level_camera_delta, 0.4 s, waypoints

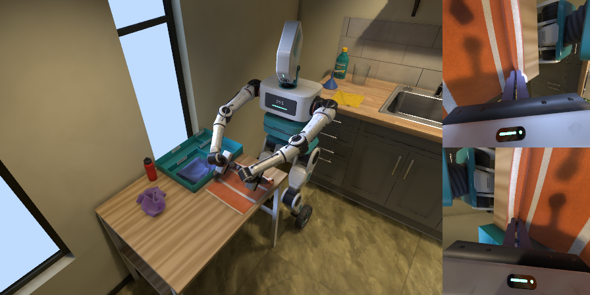R 13 1106 1211, 45 73 52, -48 68 -54, 6. L 171 1105 1074, 45 73 51, 48 -68 55, 4. Base. Camera 1132, -4 62 79, 100 7 0

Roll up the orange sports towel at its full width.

R499499500500500500508 L500499499500500500515 B500500500
